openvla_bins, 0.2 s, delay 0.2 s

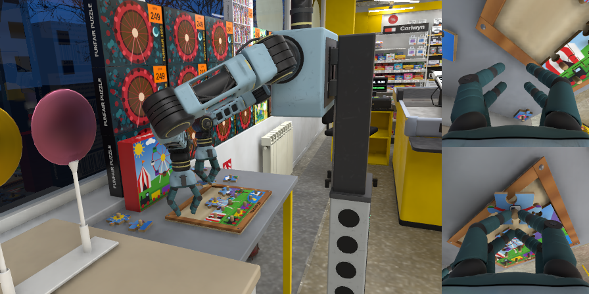R -50 127 1309, 11 99 13, 89 -15 43, 7, tips 19 -12 130, 19 11 131, -19 5 129, -19 -7 129. L -116 203 1061, 7 98 16, 97 -11 20, 32, tips 18 24 131, 19 -24 131, -19 -23 131, -19 23 131. Base. Camera 518, -5 -97 -25

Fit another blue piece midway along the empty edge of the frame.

126 138 90 130 180 141 0 128 128 128 128 128 128 128 128 128 128 128 128 95 130 127 125 127 127 75 128 128 128 128 128 128 128 128 128 128 128 128 128 128 128
